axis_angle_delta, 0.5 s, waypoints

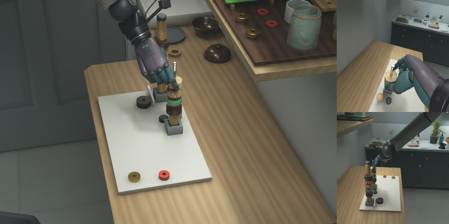R 645 144 189, 45 17 -87, 36 -93 0, 26, tips 14 18 124, 15 73 126, 6 45 63, -10 43 56, -22 42 51. Base. Camera 815 -1091 1061, -12 78 -62, 99 15 1

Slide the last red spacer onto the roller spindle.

position: 0.0 0.0 0.0; gripper: 3.5; thumb: 0.0 -0.6 0.0; index: 0.0 0.9 0.0; middle: 0.0 -0.1 0.9; ring: 0.0 -0.3 0.5; little: 0.1 -0.3 0.7
